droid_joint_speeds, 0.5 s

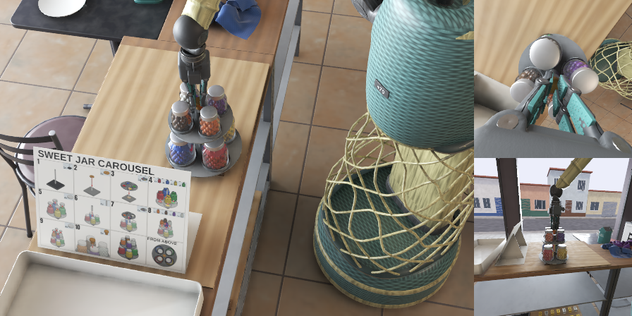R joints 156 15 8 117 -25 -42 -42, 643 -239 1061, 1 1 -100, -89 46 0, 12. Torso joints 628. Base. Camera 1120 879 2388, -28 -53 -80, -87 50 -3

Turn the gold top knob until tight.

[0.02, -0.42, -0.29, 0.00, 0.77, 0.10, 1.27, 0.89, 0.000, 0.000, 0.000, 0.000]
